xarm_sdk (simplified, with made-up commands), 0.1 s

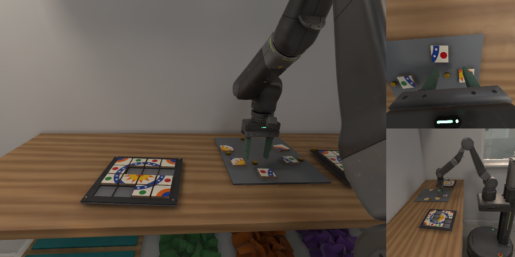R 556 13 65, -1 0 -100, -2 100 0, 57. Base. Camera -71 276 387, 94 -7 -34, -6 -100 3
arm.set_servo_cartesian([555.7, 13.2, 64.5, 179.9, -0.3, -178.7])
arm.set_gripper_position(440)
base.move(0.0, 0.0, 0.0)

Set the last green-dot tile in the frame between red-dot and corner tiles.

arm.set_servo_cartesian([573.9, -39.3, 64.9, 179.9, -0.4, -177.7])
